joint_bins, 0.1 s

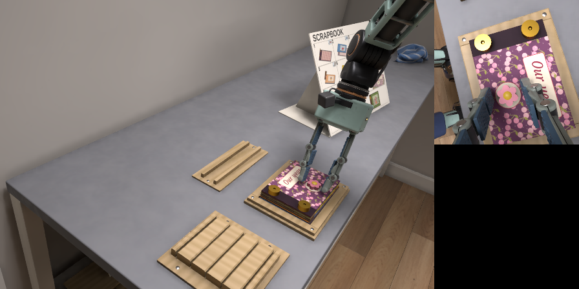R joints 8 28 -21 123 39 48 33, 389 -79 59, 0 34 -94, 100 -2 -1, 42. Torso joints 327. Camera 223 599 519, 45 -72 -53, -80 -59 11

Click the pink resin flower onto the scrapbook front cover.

127 124 126 128 125 131 131 77 128
